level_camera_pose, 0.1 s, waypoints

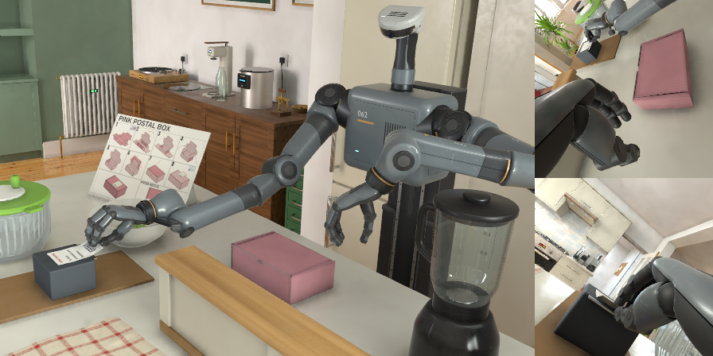R -396 629 1379, -58 66 -47, -52 -75 -41, 0, tips 17 43 122, 24 57 124, 6 58 124, -13 55 120. L 207 530 1241, 8 100 -2, 96 -8 -26, 35, tips 17 -21 124, 26 -73 125, 6 -73 125, -15 -73 121. Base. Camera 1644, 1 31 95, 100 -4 0
R401657595442566453448425459000t500500500i500500500m500500500r500500500 L552632560508600498596492474035t500500500i500500500m500500500r500500500 B500500500

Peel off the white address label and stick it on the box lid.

R403645597442566453448425459000t501509497i499492497m500498499r500499499 L552632561507600497596492474036i500499500m500499500
